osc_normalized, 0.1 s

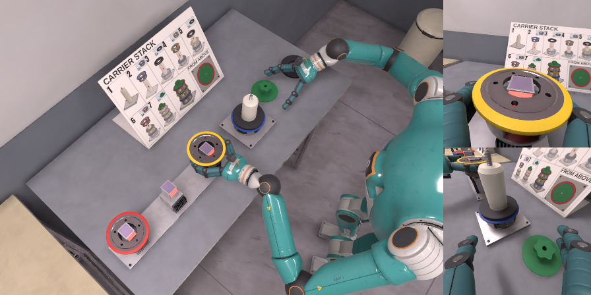R 525 -227 100, 65 51 -57, 65 -75 6, 126, tips 0 -75 146, 12 74 147, -12 74 147. L 669 105 115, 96 -24 -16, -24 -97 4, 97, tips 0 63 145, 12 -51 146, -12 -52 147. Base. Camera 442 560 1130, 16 -43 -89, -94 -35 0

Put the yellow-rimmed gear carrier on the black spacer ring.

[-0.044, -0.129, -0.013, -0.013, 0.015, -0.092, -1.00, 0.000, 0.000, 0.000, 0.000, 0.000, 0.000, 0.000, 0.000, 0.000, -0.002, -0.008, 0.113, 0.000, 0.000, 0.000, -0.32, 0.000, 0.000, 0.000, 0.000, 0.000, 0.000, 0.000, 0.000, 0.000, 0.000, 0.000, 0.000]
